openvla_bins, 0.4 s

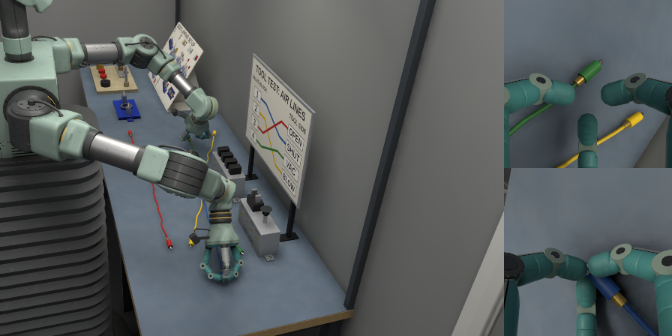R -73 296 1360, 7 99 -13, -22 14 97, 8, tips 0 -10 131, 11 3 131, -13 6 133. L -230 -129 1979, -29 33 90, -21 -94 27, 26, tips 0 21 133, 18 -10 133, -18 -11 133. Base. Camera 974, 9 -85 -52

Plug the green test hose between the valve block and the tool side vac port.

120 136 114 127 143 137 49 128 120 128 136 135 128 121 133 127 128 128 128 128 128 128 47 128 128 128 128 128 128 128 128 128 128 128 128
